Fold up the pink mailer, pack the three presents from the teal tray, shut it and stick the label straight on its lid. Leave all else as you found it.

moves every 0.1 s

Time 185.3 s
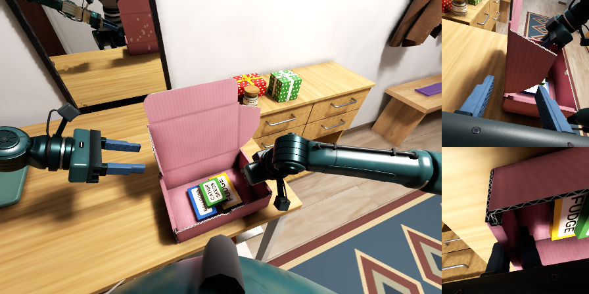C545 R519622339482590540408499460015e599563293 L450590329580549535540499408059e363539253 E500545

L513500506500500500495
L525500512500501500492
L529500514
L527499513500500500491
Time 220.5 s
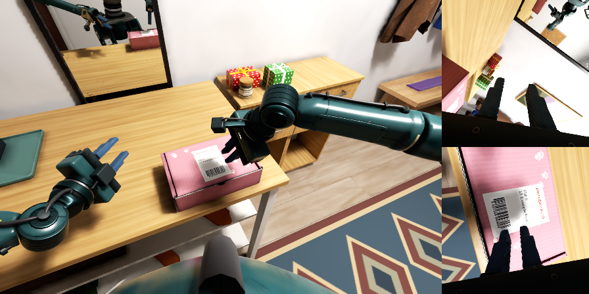C545 R502599342461588527465459584019e592554301 L433590339516513598467407518032e365546258 E500545

R550473515
R552475516499500500516
R554475516
R549477514
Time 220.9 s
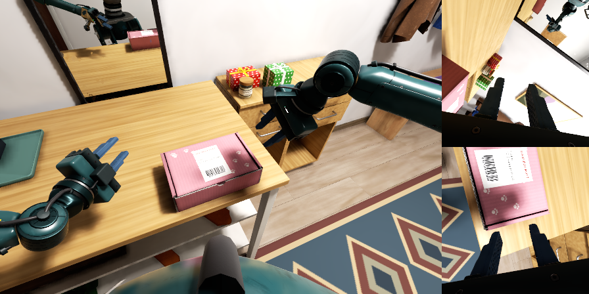C545 R526588348461588526466459585039e606549291 L433590340516513598467407518032e365547258 E500545

R530486509
R509496503
R501500501500500499500
hold
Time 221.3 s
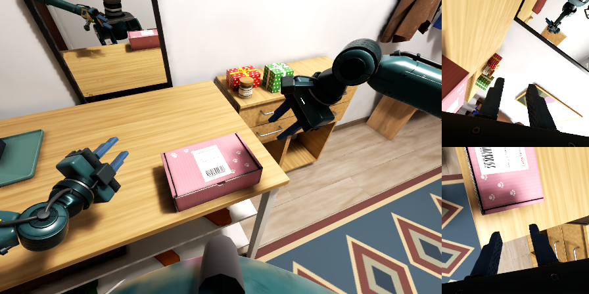C545 R531585350461588526465460585039e609547288 L433590340516513598467407518032e365547258 E500545

hold
hold
hold
hold
